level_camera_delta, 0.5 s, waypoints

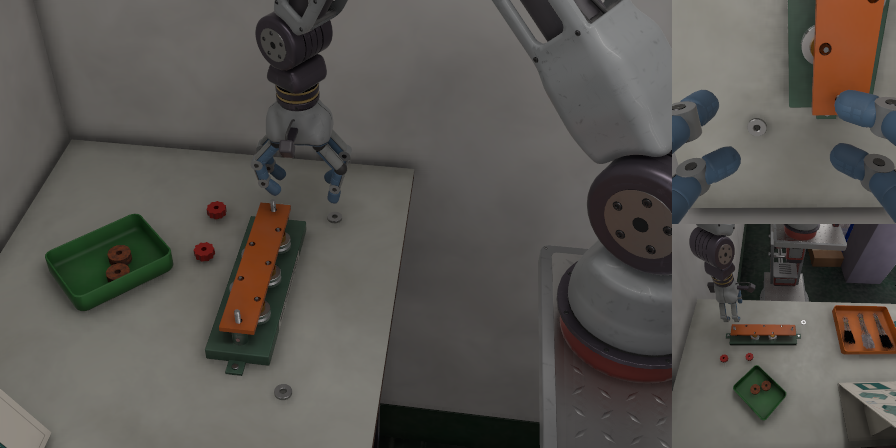R -62 855 1041, 1 100 -1, -99 1 15, 68, tips 18 -47 146, 18 37 139, -18 37 139, -18 -36 138. Base. Camera 972, -1 67 74, 100 2 0

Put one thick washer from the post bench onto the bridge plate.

R529537546500500500471t500518484i500487491m500487491r500512492 B500500500
